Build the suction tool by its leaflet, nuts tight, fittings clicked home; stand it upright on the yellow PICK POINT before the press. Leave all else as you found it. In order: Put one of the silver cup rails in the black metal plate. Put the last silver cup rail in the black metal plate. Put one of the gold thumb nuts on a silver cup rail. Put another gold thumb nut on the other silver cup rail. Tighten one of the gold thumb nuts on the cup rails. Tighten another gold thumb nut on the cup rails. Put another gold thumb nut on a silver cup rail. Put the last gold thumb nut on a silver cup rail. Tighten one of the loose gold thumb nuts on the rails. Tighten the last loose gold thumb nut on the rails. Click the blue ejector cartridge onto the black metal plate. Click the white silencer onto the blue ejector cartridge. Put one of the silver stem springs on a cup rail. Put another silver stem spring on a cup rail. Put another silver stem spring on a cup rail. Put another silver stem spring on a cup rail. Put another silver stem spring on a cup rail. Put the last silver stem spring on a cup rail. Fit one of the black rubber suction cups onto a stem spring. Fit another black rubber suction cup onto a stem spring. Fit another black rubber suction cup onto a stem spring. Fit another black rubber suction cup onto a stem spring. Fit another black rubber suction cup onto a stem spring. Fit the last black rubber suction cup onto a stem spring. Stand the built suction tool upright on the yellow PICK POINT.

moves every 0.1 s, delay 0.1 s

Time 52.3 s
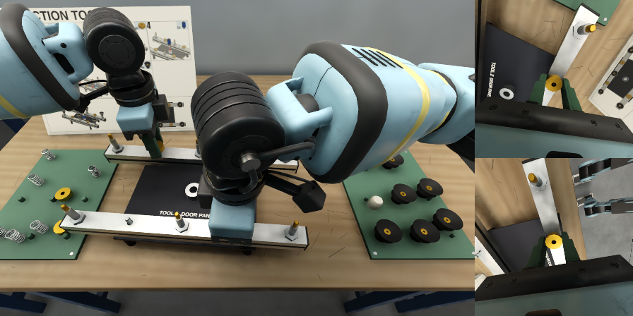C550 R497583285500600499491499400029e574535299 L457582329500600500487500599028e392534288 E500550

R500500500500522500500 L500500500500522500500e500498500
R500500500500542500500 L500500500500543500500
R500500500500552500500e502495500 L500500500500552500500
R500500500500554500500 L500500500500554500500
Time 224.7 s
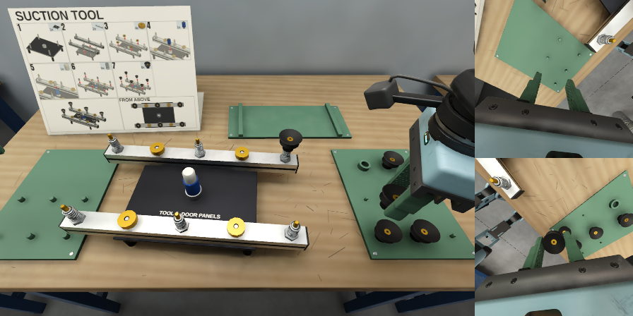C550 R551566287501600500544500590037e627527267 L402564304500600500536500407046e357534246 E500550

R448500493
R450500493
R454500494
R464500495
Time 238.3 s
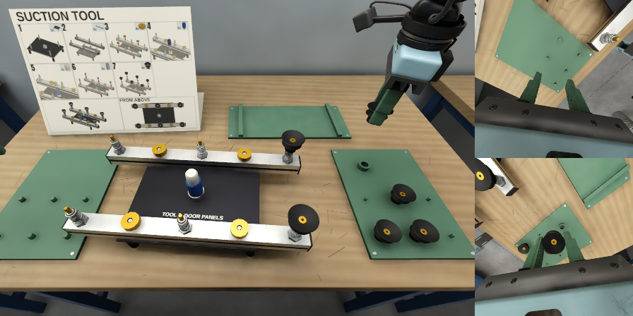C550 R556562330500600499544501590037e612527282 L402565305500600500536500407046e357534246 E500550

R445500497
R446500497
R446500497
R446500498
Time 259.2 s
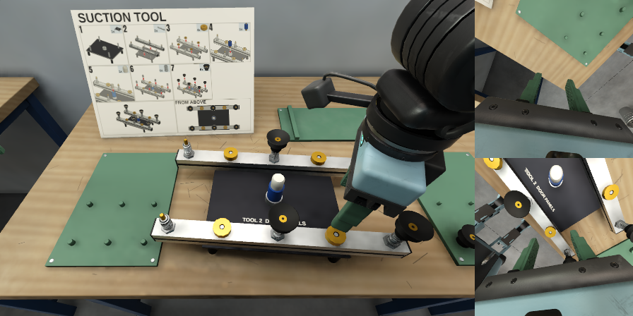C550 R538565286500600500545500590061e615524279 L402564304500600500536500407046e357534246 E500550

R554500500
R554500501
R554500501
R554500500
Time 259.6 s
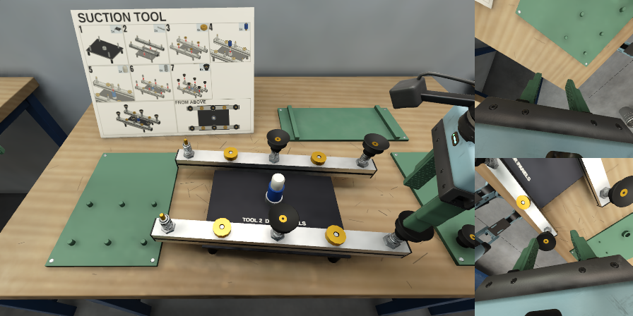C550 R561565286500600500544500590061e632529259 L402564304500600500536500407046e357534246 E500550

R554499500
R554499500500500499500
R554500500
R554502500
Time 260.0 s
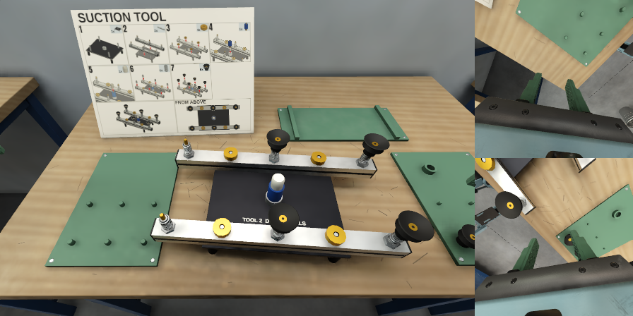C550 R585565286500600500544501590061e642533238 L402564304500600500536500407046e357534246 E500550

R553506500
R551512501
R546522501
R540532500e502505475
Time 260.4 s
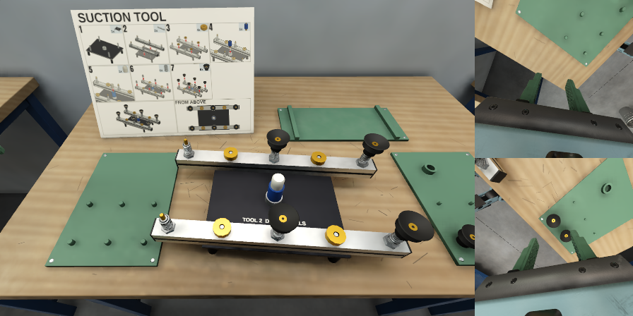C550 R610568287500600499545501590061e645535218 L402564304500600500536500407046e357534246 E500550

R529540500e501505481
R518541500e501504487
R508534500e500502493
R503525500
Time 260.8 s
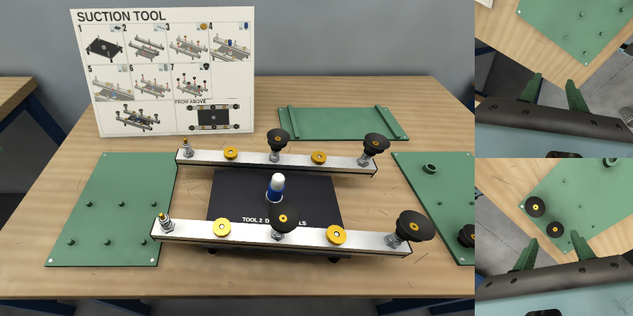C550 R621583286500600499544501590061e645536213 L402564304500600500536500407046e357534246 E500550

R500513501
R500504500
hold
hold
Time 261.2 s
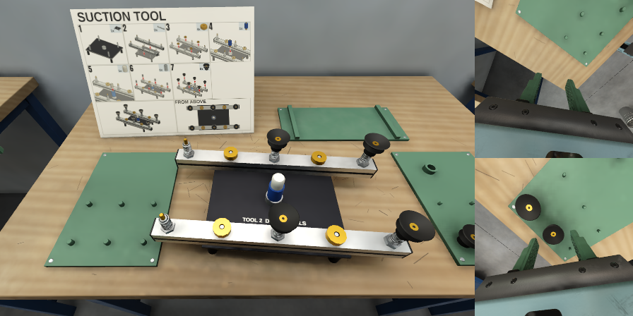C550 R622590286500600499545501590061e645537212 L402564304500600500536500407046e357534246 E500550

R500508500
R500517499
R500520499
R499517499
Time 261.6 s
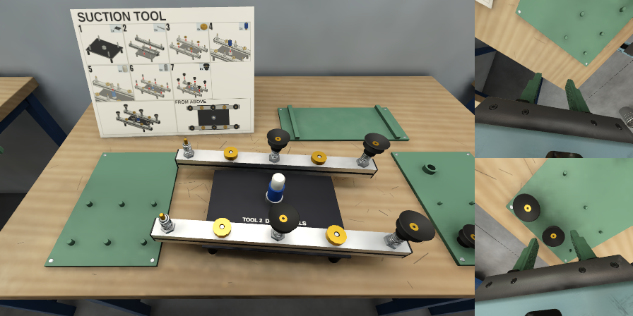C550 R622593286500600499545501589061e645537212 L402564304500600500536500407046e357534246 E500550

R500509500
R500503500
hold
R500500500500500500475
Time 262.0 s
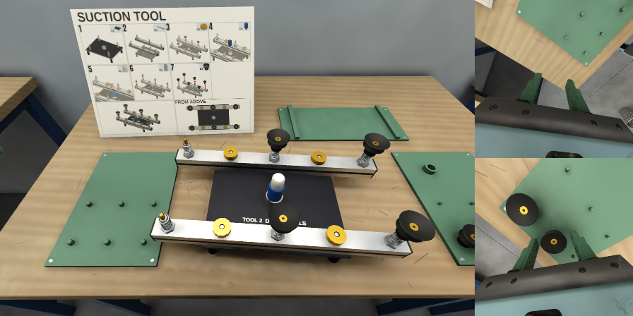C550 R622598286500600500545501589061e645537212 L402564304500600500536500407046e357534246 E500550

hold
hold
hold
hold
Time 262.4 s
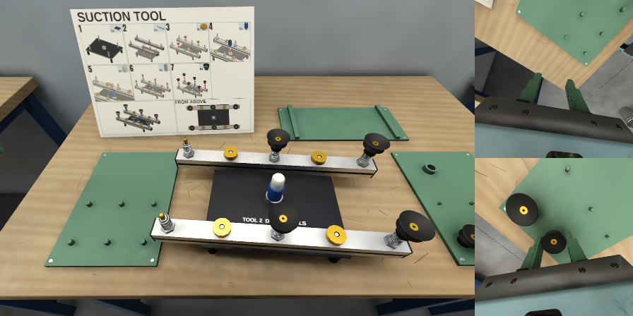C550 R622598286500600499545501589040e645537212 L402564304500600500536500407046e357534246 E500550

hold
hold
R500489500
R499476500
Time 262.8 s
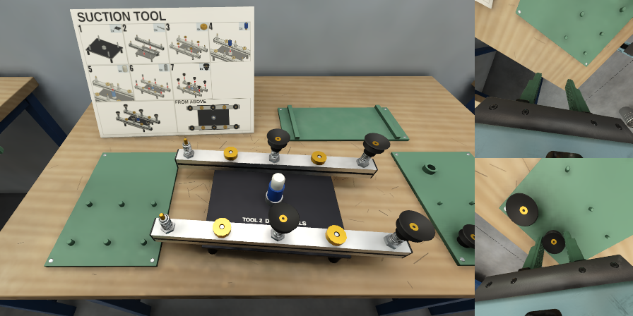C550 R622596286500600499545501589037e645537212 L402564304500600500536500407046e357534246 E500550

R499463500
R497455501
R491451503
R483452505
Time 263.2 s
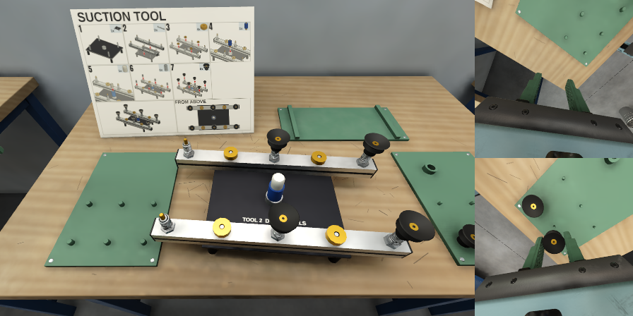C550 R620578287500600500545500590037e645536214 L402564304500600500536500407046e357534246 E500550

R472458508
R463466510
R455477512
R451486513e493491542 Le499500500
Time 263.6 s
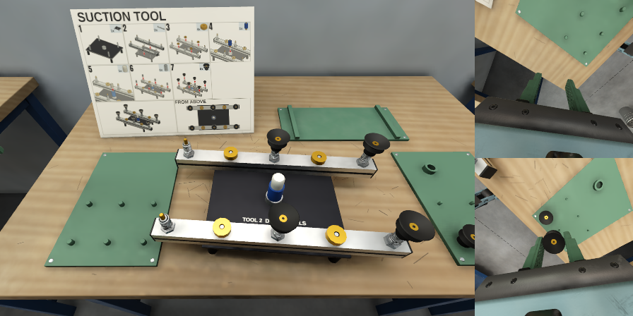C550 R608563290500600500545500590037e644535224 L402564304500600500536500407046e357534246 E500550

R449494514e490490544
R448498514e487491544 Le499500500
R448501514e483493545
R448499514e480492545
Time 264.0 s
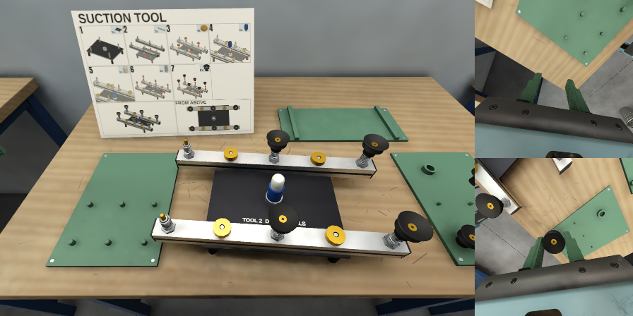C550 R586561296501600499544500590037e640532243 L402565304500600500536500407046e357534246 E500550

R448500514e475491545
R448501514
R448500514
R448500514
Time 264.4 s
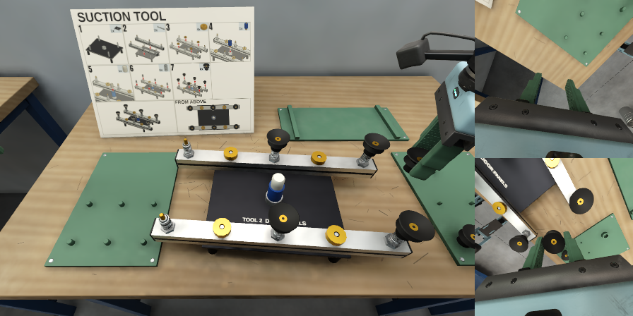C550 R560561302501600499545500590037e626527268 L402564304500600500536500407046e357534246 E500550

R448500514
R448500514
R449500513e459493532
R448501513e457492529
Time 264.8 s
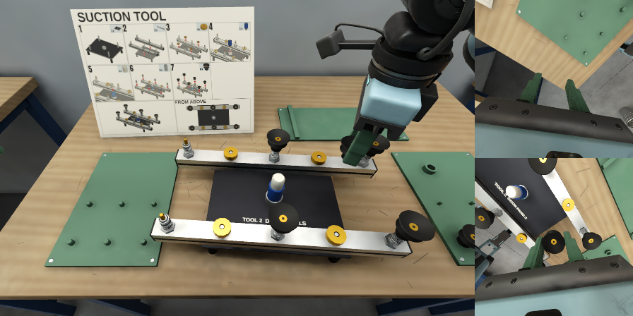C550 R538561308501600499544501590037e609525284 L402564304500600500536500407046e357534246 E500550

R448500514e454492524
R449500514
R448500514
R448500514
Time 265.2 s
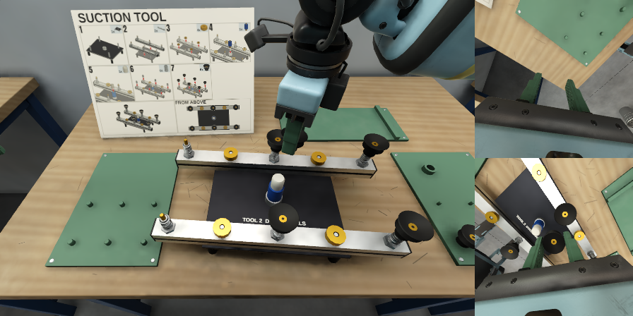C550 R518562313501600499544501590037e594523292 L402564304500600500536500407046e357534246 E500550

R448500514
R449500514
R449501514
R449502514
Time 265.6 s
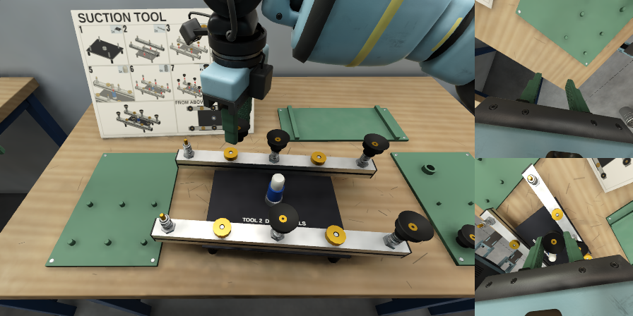C550 R495562319501600499545501590037e571522298 L402564304500600500536500407046e357534246 E500550

R451504513
R456506512
R469510510
R482511506
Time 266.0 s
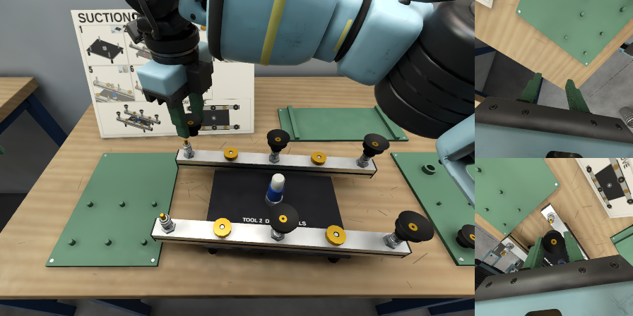C550 R475564324501600498544501590037e549522297 L402564304500600500536500407046e357534246 E500550

R492507503
hold
hold
hold
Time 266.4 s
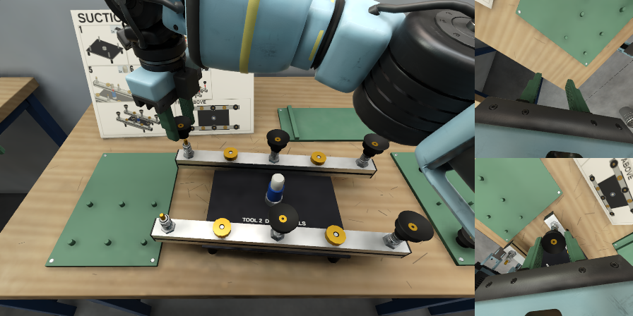C550 R472567325500600499544501590040e543523296 L402564304500600500536500407046e357534246 E500550

R500500501500500500494
hold
R501503500500500500504
R501507500
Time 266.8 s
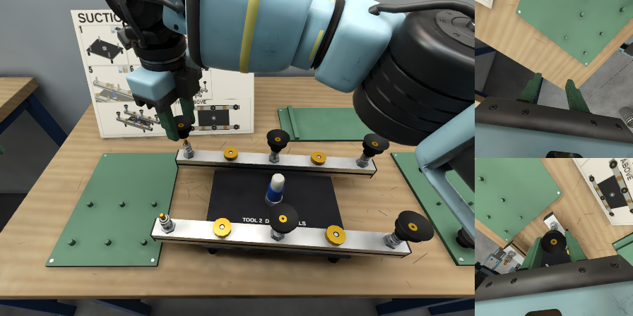C550 R472567325500600499544501590041e543523296 L402564304500600500536500407046e357534246 E500550

R501510501
R500510501
R500507500
R500504500
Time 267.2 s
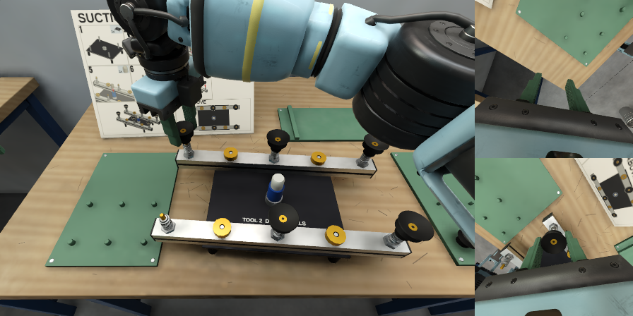C550 R472571325500600499545501590042e543526297 L402564304500600500536500407046e357534246 E500550

hold
hold
R500504500500500500490
R500508500
R500510500
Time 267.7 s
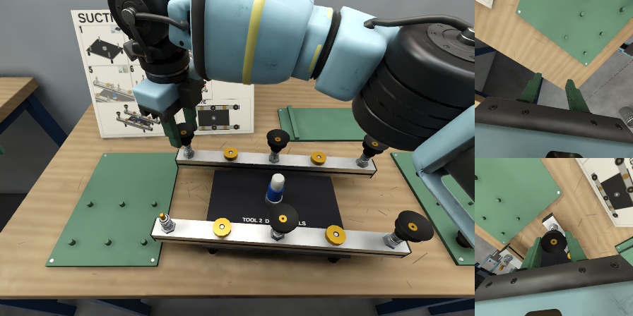C550 R472572325500600499545501590042e544527297 L402564304500600500536500407046e357534246 E500550

R500511500
hold
R500510500
R500506500
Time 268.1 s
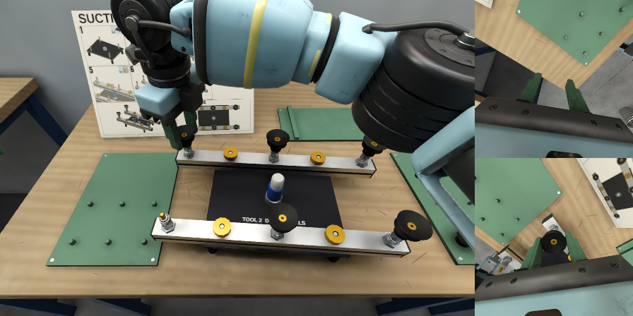C550 R472573326500600499545501589042e544527297 L402564305500600500536500407046e357534246 E500550

R500502500
R500500500
R500498500
hold
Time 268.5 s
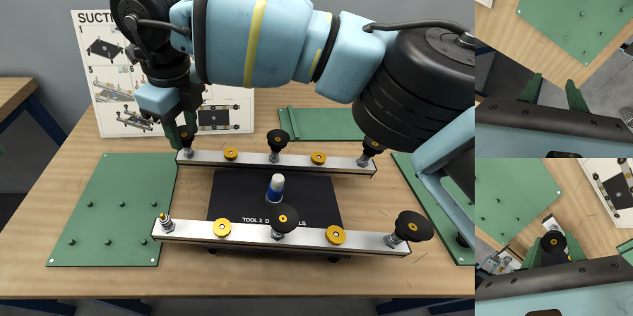C550 R472573325500600499545501589042e544527297 L402564304500600500536500407046e357534246 E500550

hold
R500500500
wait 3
R500500500500500500516
R500499500
R500498500
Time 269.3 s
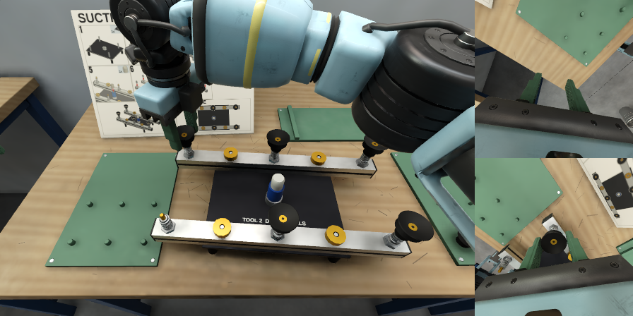C550 R472573325500600499545501589058e544527297 L402564304500600500536500407046e357534246 E500550

hold
R500496500
R500486500
R505477498
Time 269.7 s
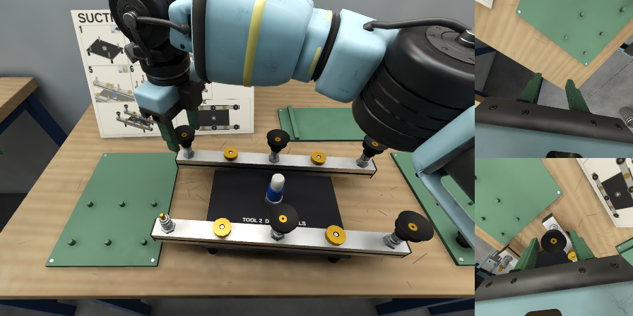C550 R472572325500600499545501589058e544526297 L402564304500600500536500407046e357534246 E500550

R519475494500500500503
R534479490
R545489487
R551497485
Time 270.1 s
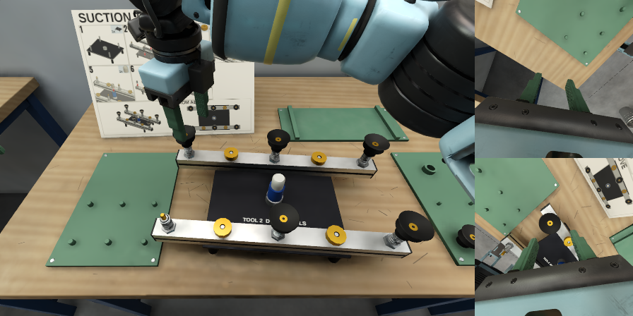C550 R480562323500600499545501590061e552521298 L402564305500600500536500407046e357534246 E500550

R553501484
R553501484
R554500484e554500491
R554500484e554492484
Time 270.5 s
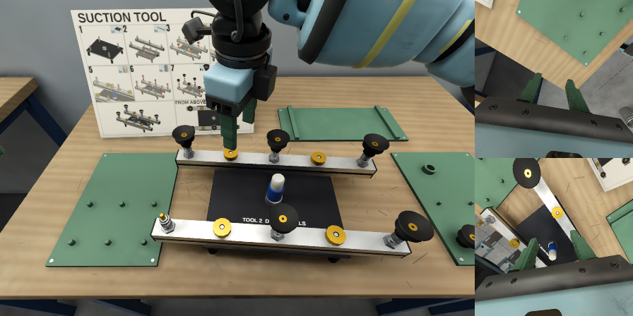C550 R502561317500600500545500590061e576522297 L402564304500600500536500407046e357534246 E500550

R553500484e551493481
R553501484e551500478
R553501483
R553499484
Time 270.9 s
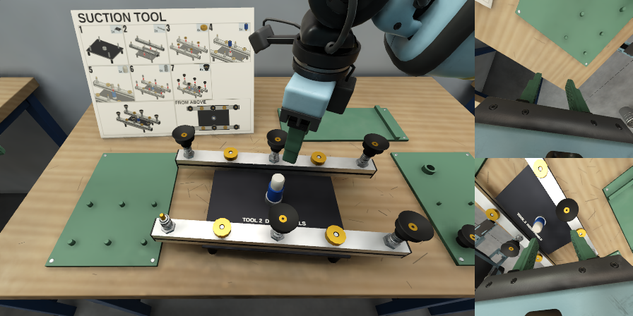C550 R525561310500600500545500590061e599520289 L402564304500600500536500407046e357534246 E500550

R553500484
R553501484
R553501484
R553500484e539507458
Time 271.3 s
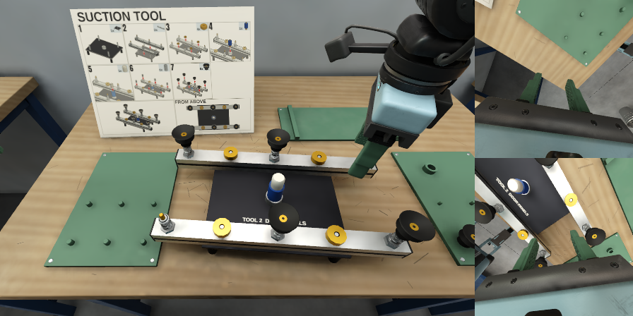C550 R550561302500600500545500590061e623525271 L402564304500600500536500407046e357534246 E500550

R553500484e535505455
R552500484
R552500484
R552499484
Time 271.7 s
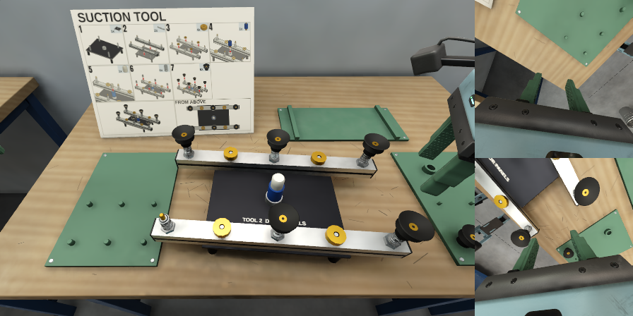C550 R570561296500600500545500590061e634527256 L402564304500600500536500407046e357534246 E500550

R552500484
R552502485
R551505485
R543515487
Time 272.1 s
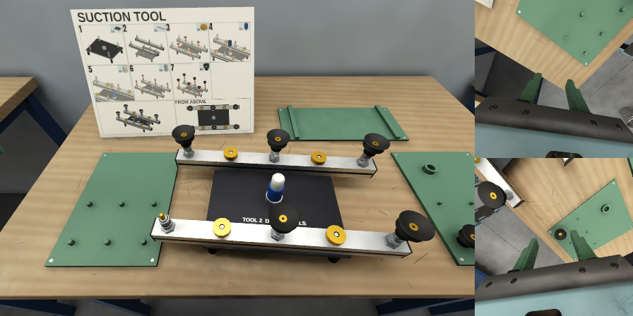C550 R593561290500600500545500590061e642532235 L402564304500600500536500407046e357534246 E500550

R525533493
R509548497
R501551500
R500545500
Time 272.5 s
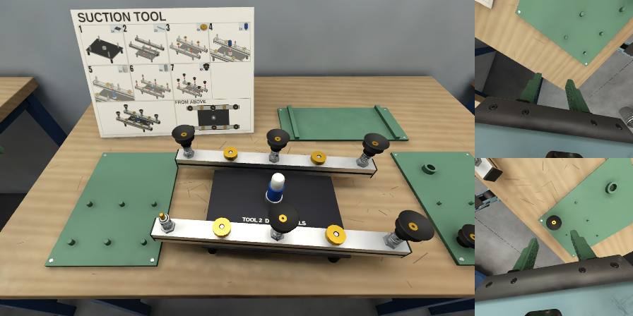C550 R605577286500600499545501590061e645536220 L402564304500600500536500407046e357534246 E500550

R500533500
R500521500
R500509500
hold
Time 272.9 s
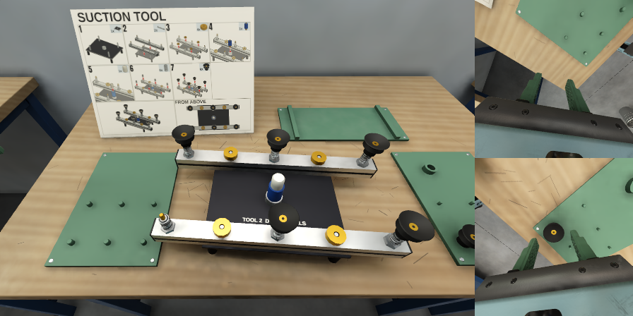C550 R605589286500600499545501590061e645537219 L402564304500600500536500407046e357534246 E500550

hold
R500500500
hold
R499507500
R499515500
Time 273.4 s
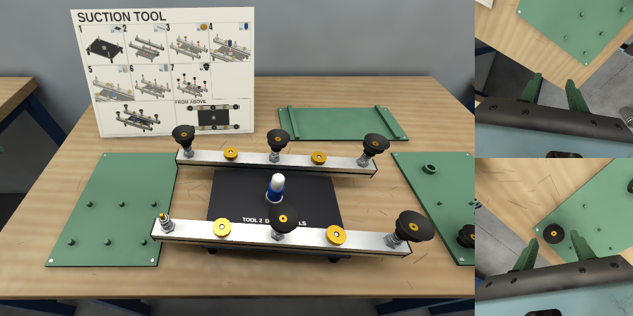C550 R605590286500600499545501589061e645537219 L402564304500600500536500407046e357534246 E500550

R500519500
R500517500
R500511500
hold
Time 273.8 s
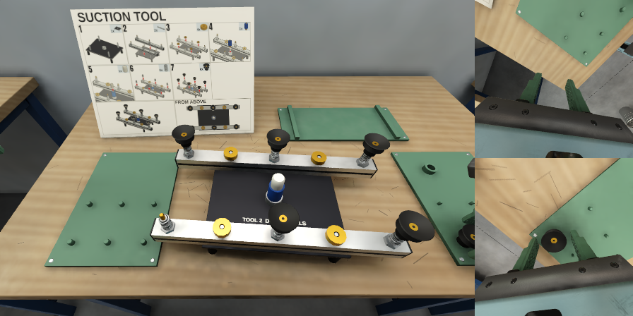C550 R605597286500600499545501589061e645537219 L402564304500600500536500407046e357534246 E500550

hold
R500500500500500500475
hold
hold
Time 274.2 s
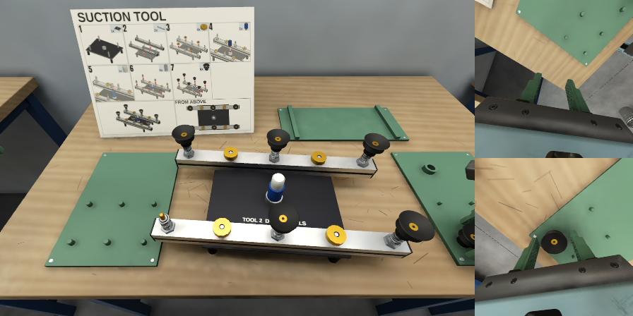C550 R605598286500600499545501589051e645538219 L402564304500600500536500407046e357534246 E500550

hold
hold
hold
hold
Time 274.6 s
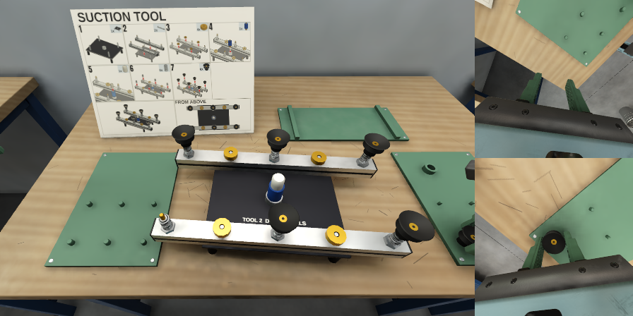C550 R605598286500600499545501589038e645538219 L402564304500600500536500407046e357534246 E500550

R500488500
R500475500
R499462500
R496454500
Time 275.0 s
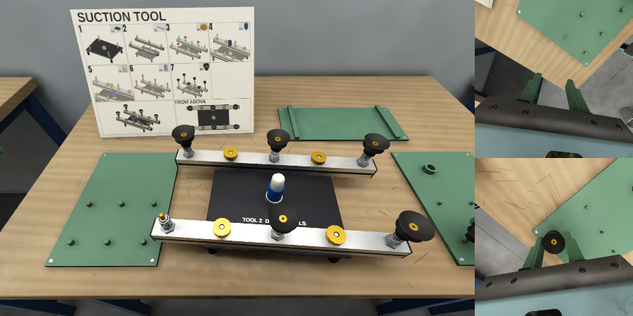C550 R605591286500600499545501589037e645537219 L402564304500600500536500407046e357534246 E500550

R489450501
R481451501
R470458500
R460467500e494488537 Le499500500
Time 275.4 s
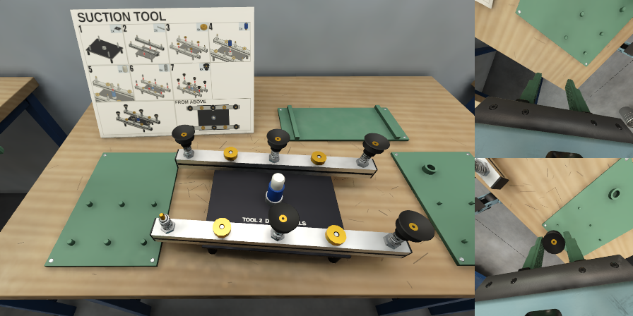C550 R597568286500600500545500589037e644535228 L402564304500600500536500407046e357534246 E500550

R451478500e489487542
R447487500e486486545
R445495500
R445498501
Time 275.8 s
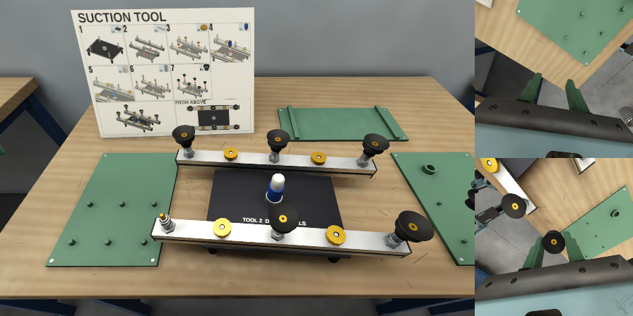C550 R578561286501600500545500589037e640531242 L402564304500600500536500407046e357535246 E500550

R444500500
R444501500e468486548
R445500500
R445500500
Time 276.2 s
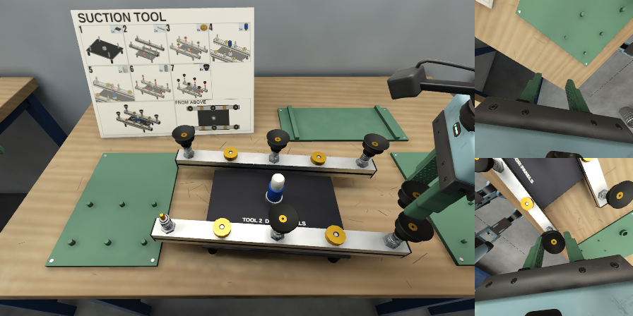C550 R554562286501600499545500590037e629525264 L402564305500600500536500407046e357535246 E500550

R445500500
R445500501
R445500501e450488532
R446500500e448486526
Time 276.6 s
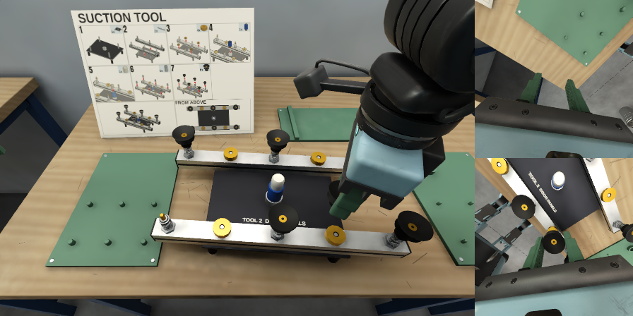C550 R527562286501600499545500589037e603519286 L402565304500600500536500407046e357535246 E500550

R446500500
R445500500
R445500500
R445500501
